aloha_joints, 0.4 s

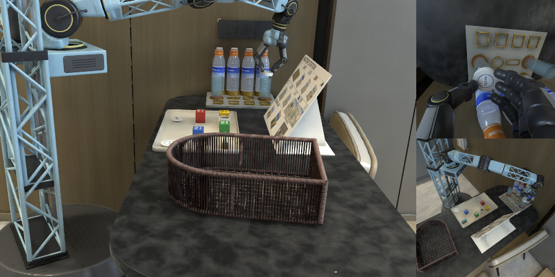R joints 22 75 50 42 -37 82 -139, 955 -53 168, -10 20 -97, -83 53 19, 35, tips 0 -27 175, 30 25 178, 0 31 178, -30 23 177. Torso joints 509. Base. Camera -353 -1631 523, 50 80 -33, 85 -53 2
[0.384, 1.301, 0.881, 0.726, -0.643, 1.427, -2.431, 0.23, 0.000, -0.027, 0.175, 0.030, 0.025, 0.178, 0.000, 0.031, 0.178, -0.030, 0.023, 0.177, 0.509, 0.000, 0.000, 0.000]

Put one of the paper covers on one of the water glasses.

[0.388, 1.312, 0.881, 0.732, -0.639, 1.404, -2.427, 0.13, 0.000, -0.022, 0.173, 0.030, 0.022, 0.177, 0.000, 0.025, 0.176, -0.030, 0.022, 0.177, 0.509, 0.000, 0.000, 0.000]
